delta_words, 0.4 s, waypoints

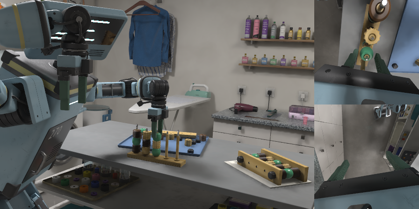R -211 145 911, 0 100 0, 14 0 99, 110. L 16 373 1540, 0 100 -1, 44 0 90, 50. Base. Camera 1338, 1 15 99, 100 -4 0

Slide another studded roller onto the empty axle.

R left 1 tipaway 0 L right 5 up 30 away 5 tipaway 0 B500500500
